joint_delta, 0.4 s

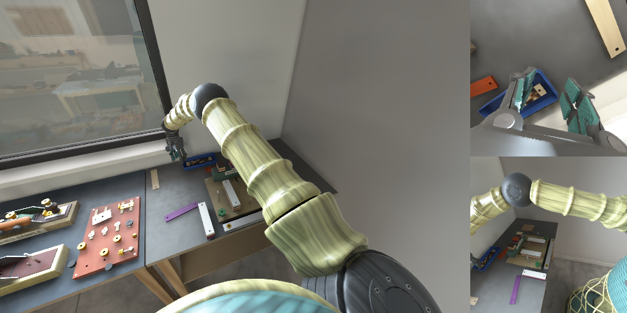R joints 106 5 13 52 -17 -55 71, 991 -213 73, 0 0 -100, 89 46 0, 56. Torso joints 775. Base. Camera 122 -47 757, 65 -43 -63, -55 -83 0

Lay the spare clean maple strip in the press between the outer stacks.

R483460561476448477273500 B500500500
